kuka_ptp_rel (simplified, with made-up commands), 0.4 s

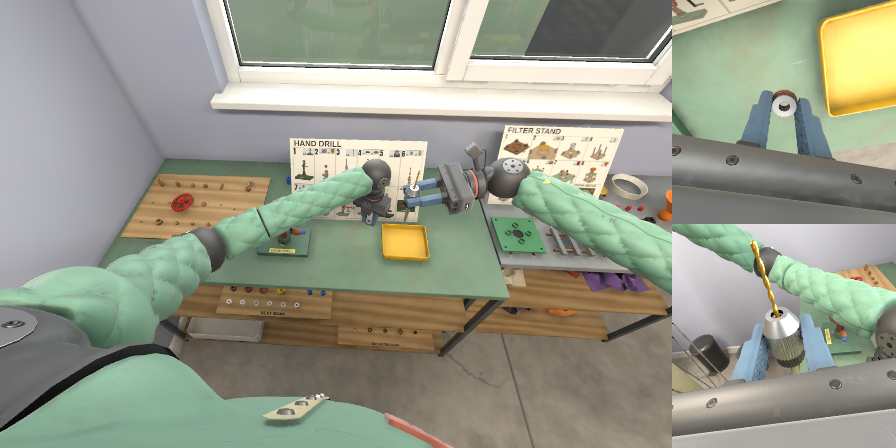R joints 53 49 -71 111 -40 51 -82, 625 -29 408, -30 93 -20, 95 31 1, 32. L joints 39 23 -55 88 44 -95 33, 768 67 114, -1 0 -100, -27 -96 0, 24. Torso joints 905. Base. Camera 139 17 897, 59 16 -79, 25 -97 0

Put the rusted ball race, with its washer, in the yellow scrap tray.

R: PTP_REL {A1 0.06, A2 -0.04, A3 -0.04, A4 0.04, A5 -0.06, A6 -0.07, A7 0.10}
R: GRIP(0.0)
L: PTP_REL {A1 2.65, A2 -8.27, A3 -4.10, A4 -11.64, A5 -1.75, A6 4.82, A7 -4.44}
L: GRIP(0.0)
